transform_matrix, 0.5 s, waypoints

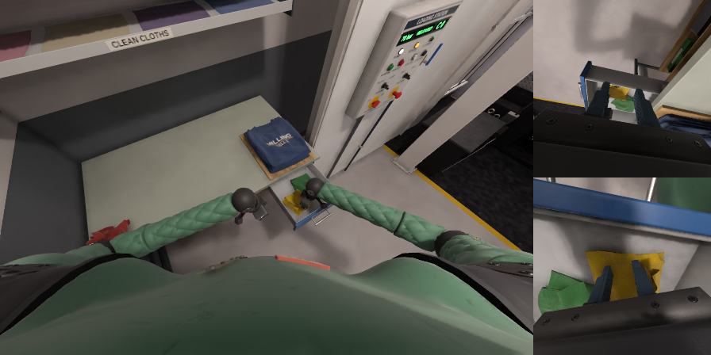R 530 -221 720, 0 4 -100, -81 59 2, 32. L 430 12 896, 20 -32 -93, 85 53 0, 40. Base. Head 0 58. Camera 128 -1 1664, 52 0 -85, 0 -100 0
right matrix: -0.586 -0.810 0.001 0.530 -0.810 0.586 0.041 -0.221 -0.034 0.023 -0.999 0.720; gripper: 0.032
left matrix: -0.487 0.851 0.196 0.430 0.789 0.525 -0.320 0.012 -0.375 -0.001 -0.927 0.896; gripper: 0.040
base: 0.000 0.000 0.000
head: -0.002 1.013

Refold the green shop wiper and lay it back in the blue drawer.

right matrix: -0.461 -0.887 0.018 0.538 -0.887 0.461 0.030 -0.226 -0.035 -0.002 -0.999 0.778; gripper: 0.035
head: -0.003 1.010
